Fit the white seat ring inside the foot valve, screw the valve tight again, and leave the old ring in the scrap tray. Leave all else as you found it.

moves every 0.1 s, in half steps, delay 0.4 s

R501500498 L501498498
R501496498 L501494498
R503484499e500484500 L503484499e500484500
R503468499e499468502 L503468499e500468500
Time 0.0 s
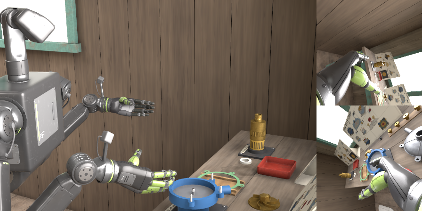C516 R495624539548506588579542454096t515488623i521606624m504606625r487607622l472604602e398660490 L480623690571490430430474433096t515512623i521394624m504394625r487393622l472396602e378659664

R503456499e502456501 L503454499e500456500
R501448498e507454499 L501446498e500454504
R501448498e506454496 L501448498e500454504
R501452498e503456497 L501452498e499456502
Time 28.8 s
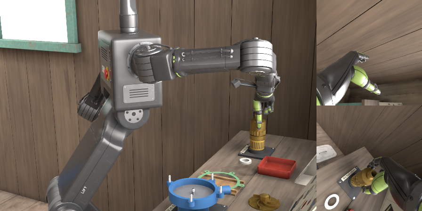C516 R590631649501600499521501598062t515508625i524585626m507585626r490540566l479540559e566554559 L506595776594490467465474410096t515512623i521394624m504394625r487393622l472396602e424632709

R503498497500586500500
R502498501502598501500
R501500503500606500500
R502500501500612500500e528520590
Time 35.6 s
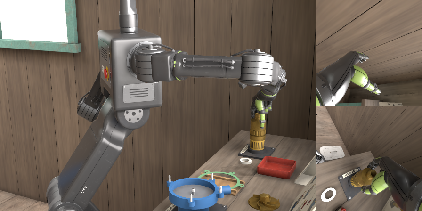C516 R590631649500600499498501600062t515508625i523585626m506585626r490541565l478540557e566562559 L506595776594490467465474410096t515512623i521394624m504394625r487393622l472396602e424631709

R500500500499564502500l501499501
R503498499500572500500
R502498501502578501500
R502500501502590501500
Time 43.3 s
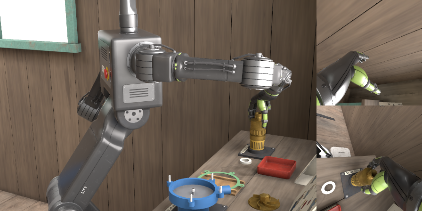C516 R590631649500600499478501597062t515508624i524585626m506585626r490540565l478539557e567564561 L506595776594490467465474410096t515512623i521394624m504394625r487393622l472396602e424631709

R496500500501550503500
R498500499499554502500l501500500
R501502498499564502500
R503498499500572500500
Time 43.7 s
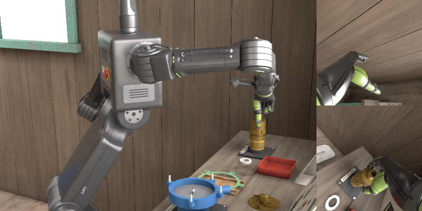C516 R590631649501600499525501597062t515508625i524585626m506585626r490540566l478539559e565552559 L506595776594490467465474410096t515512623i521394624m504394625r487393622l472396602e424632709

R503498499500584500500e516522530
R502498501502598501500
R502500501502608501500e525516580
R502500501500612500500
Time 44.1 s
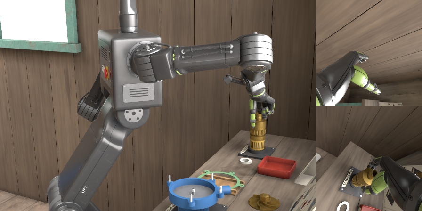C516 R589631649499600499561501579062t515508625i524585626m506585626r490540566l479539559e566551560 L506596776594490467465474410096t515512623i521394624m504394625r487393622l472396602e424631709

R502500501497614501500e519518605
R501502498499612502500
R499500497499614502500e505524591
R499500497499614502500e500502589 Le502498496
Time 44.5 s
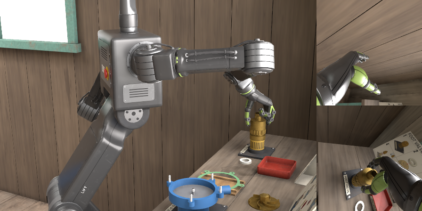C516 R590631649500600500598500522062t515508625i524585626m506585626r490540566l479539559e570556570 L506595776594490467465474410096t515512623i521394624m504394625r487393622l472396602e424631709

R498500499499590502500e494478576
R498498499500548500500
R499496497500514500500
hold
